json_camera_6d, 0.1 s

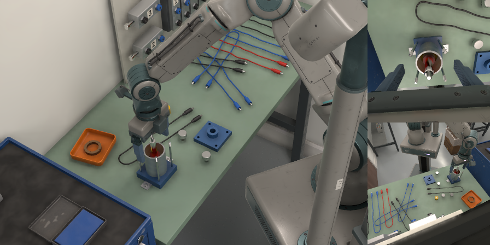R -80 57 1596, 6 67 74, 56 -63 53, 95. Base. Camera 1336, -5 -67 -74
{"arm": {"position": [-0.080, 0.057, 1.596], "rotation": [-0.826, -0.381, 0.416, 0.560, -0.634, 0.533], "gripper": 0.095}, "base": [0.000, 0.000, 0.000]}

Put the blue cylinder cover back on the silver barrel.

{"arm": {"position": [-0.081, 0.037, 1.577], "rotation": [-0.826, -0.383, 0.413, 0.561, -0.630, 0.537], "gripper": 0.095}, "base": [0.000, 0.000, 0.000]}
